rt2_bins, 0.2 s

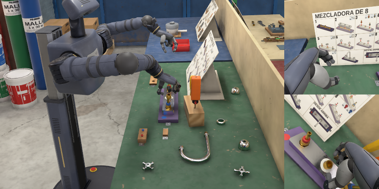R 478 73 68, 0 0 -100, 90 43 0, 34, tips 16 13 110, 15 80 110, 6 43 74, -10 40 66, -22 39 60. L 402 458 174, 24 -44 -87, -88 -48 0, 38, tips 15 -20 124, 23 -74 125, 6 -73 126, -10 -41 66, -21 -39 60. Base. Camera 824 -1475 838, -27 86 -43, 96 28 -6

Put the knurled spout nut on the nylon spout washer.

0 128 128 131 128 128 128 166 128 128 128 128 128 128 128 128 128 128 128 128 128 128 128 128 128 128 128 128 128 155 128 128 128 128 128 128 128 128 128 128 128 128 128 128 128 128 128 128
